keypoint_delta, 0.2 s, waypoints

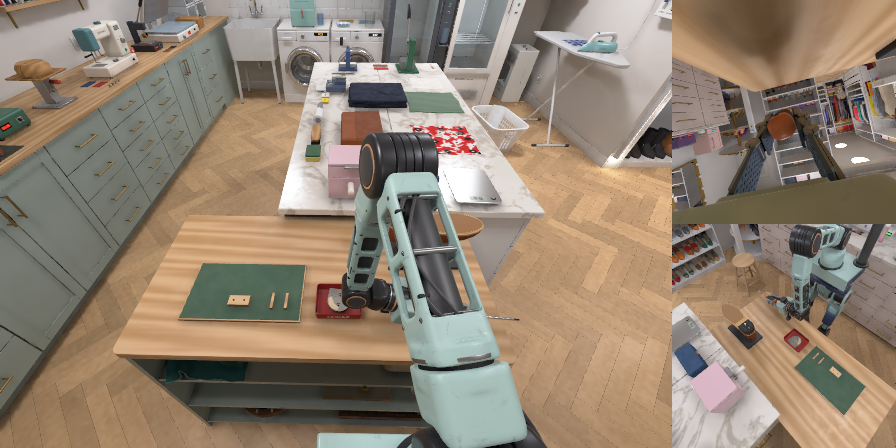R 309 675 376, 94 34 -3, 3 2 100, 32. Base. Camera 765, 0 69 72, 100 0 0

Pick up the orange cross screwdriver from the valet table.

R490435518491523530489525466 B500500500
